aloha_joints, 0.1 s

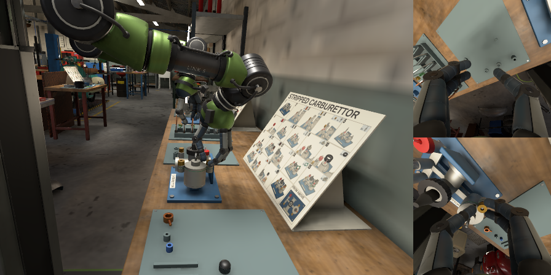R joints -16 14 67 34 -110 57, 449 -55 99, -10 0 -100, 80 -59 -8, 13, tips 0 -19 145, 12 12 146, -12 11 146. L joints 5 -9 104 20 -113 51, 397 238 145, 15 18 -97, -62 -75 -24, 40, tips 0 29 146, 12 -28 146, -12 -28 146. Torso joints 826. Base. Camera 388 -641 331, 8 96 -28, 100 -7 6
[0.091, -0.149, 1.813, 0.351, -1.974, 0.883, 0.32, 0.000, 0.029, 0.146, 0.012, -0.028, 0.146, -0.012, -0.028, 0.146, -0.271, 0.252, 1.162, 0.592, -1.928, 0.989, 0.10, 0.000, -0.019, 0.145, 0.012, 0.012, 0.146, -0.012, 0.011, 0.146, 0.826, 0.000, 0.000, 0.000]

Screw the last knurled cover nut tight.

[0.091, -0.149, 1.814, 0.352, -1.975, 0.882, 0.32, 0.000, 0.030, 0.146, 0.012, -0.027, 0.146, -0.012, -0.028, 0.146, -0.273, 0.256, 1.153, 0.592, -1.931, 0.987, 0.10, 0.000, -0.017, 0.144, 0.012, 0.011, 0.146, -0.012, 0.011, 0.146, 0.826, 0.000, 0.000, 0.000]
